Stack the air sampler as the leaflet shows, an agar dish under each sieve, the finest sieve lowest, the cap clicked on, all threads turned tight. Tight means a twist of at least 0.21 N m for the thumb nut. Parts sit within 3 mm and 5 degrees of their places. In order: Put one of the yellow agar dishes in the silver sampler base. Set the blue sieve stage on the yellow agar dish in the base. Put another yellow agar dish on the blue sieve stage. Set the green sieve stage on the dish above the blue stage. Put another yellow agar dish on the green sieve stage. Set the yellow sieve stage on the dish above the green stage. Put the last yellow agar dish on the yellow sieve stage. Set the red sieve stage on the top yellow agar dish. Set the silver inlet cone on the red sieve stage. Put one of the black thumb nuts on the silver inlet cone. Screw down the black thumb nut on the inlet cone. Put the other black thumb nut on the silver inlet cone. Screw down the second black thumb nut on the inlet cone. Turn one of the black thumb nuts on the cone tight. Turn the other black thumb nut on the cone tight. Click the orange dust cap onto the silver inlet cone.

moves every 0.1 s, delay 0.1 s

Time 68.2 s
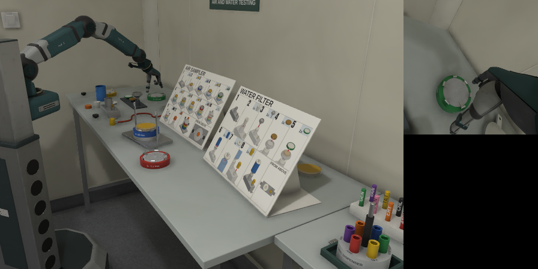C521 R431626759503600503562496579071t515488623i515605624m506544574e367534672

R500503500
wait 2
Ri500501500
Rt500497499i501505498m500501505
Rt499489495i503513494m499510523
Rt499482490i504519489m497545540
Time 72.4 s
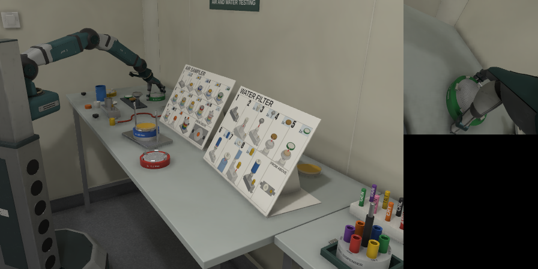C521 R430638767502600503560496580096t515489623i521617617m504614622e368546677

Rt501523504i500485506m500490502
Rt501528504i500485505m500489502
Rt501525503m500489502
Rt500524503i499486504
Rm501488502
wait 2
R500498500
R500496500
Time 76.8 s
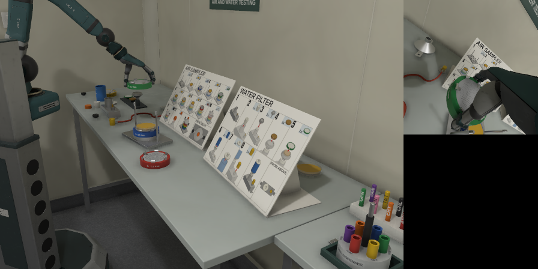C521 R428590636504600501598496519096t515493624i521613619m504612622e330484613

R507501442499514500500
R507504442499514500500
R506508442499514500500
R504516445499513500500
R501525449499512500500
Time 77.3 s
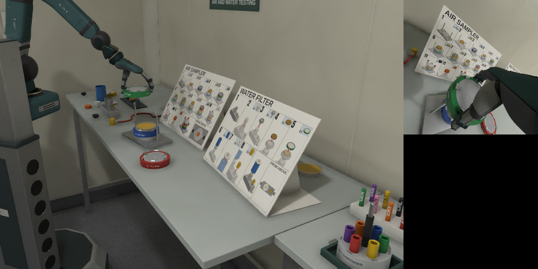C521 R431592608504600500600496494096t515493624i521613619m504612622e334484610

R500532458499510500500
R499535468499507500500
R499535478499505500500t499523503i499487504m501487502
R499531486
R499524492
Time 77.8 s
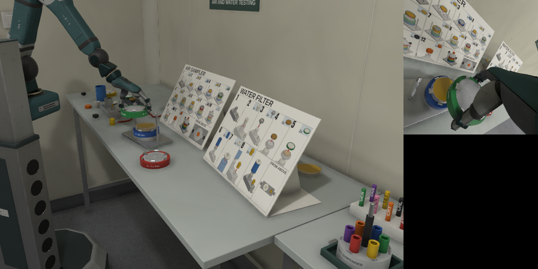C521 R431609592504600499598496481096t515493624i521612619m504612622e348489605

R499517496500501500500
R499511498
R499507499
hold
hold
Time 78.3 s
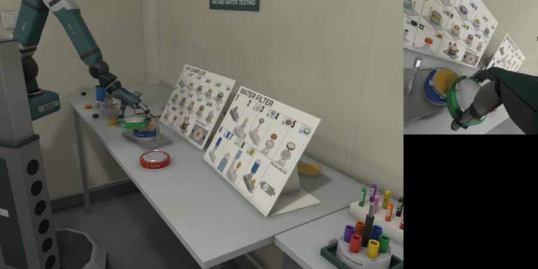C521 R431617591504600499598496480096t515493624i521612619m504612622e353491603

R500500500
hold
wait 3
R501482502500499500500
R504465506500498500500
R511462517500495500500
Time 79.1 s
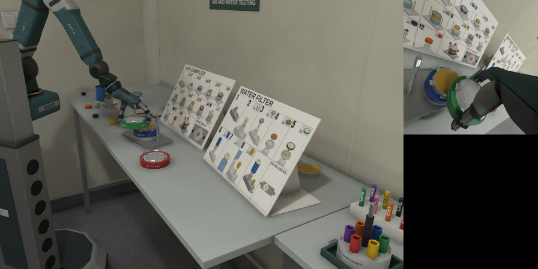C521 R431612591504600499598496480096t515493624i521612619m504612622e348488605

R518473528500493500500
R520500530500492500500
R516525526500493500500
R509536518
R504536510
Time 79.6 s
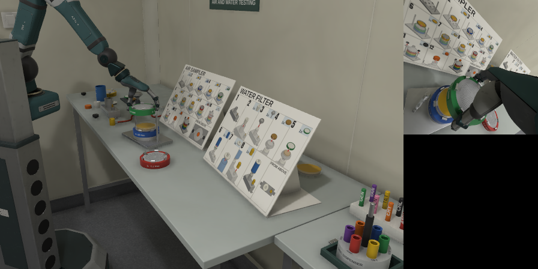C521 R439610603503600499600497492096t515493624i521612619m504612622e355491608

R501530504500499499500
R500523502
R499517501
R499514500
R499508500
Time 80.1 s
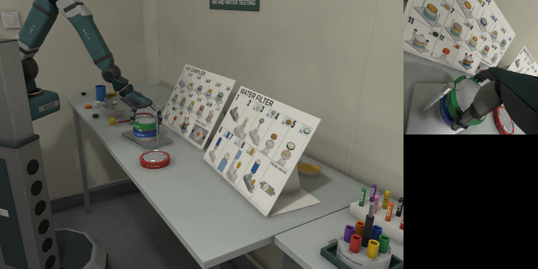C521 R440624605504600499600496493096t515493624i521612619m504612622e365497607

R500503500t499518503i499491503m501490502
Rt500506501i500497501m500497501
Rt500499499i500501499m500501499
Rt500497498i500503498m500503498
Rt500495497i500505496m500505496
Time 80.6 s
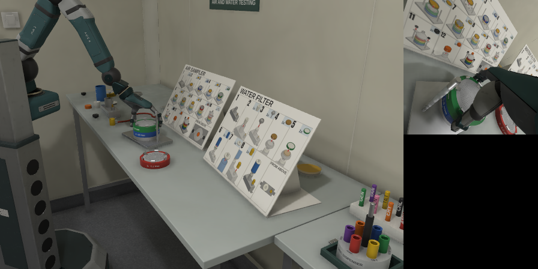C521 R440625605504600499600496493096t515491623i521614618m504614621e365497607

Rt500485493i500513491m500511492
Rt501482491i500509494m500508494
Rt502487493i500502499m500504497
Rt500494496i500498502
hold
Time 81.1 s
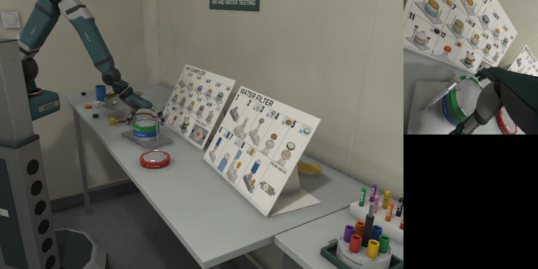C521 R440625605504600499600496493096t516472614i521622613m504623614e365497607

Rt499499499
hold
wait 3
R500497500e500497500
R500491500e500491500
R500484500e500484500
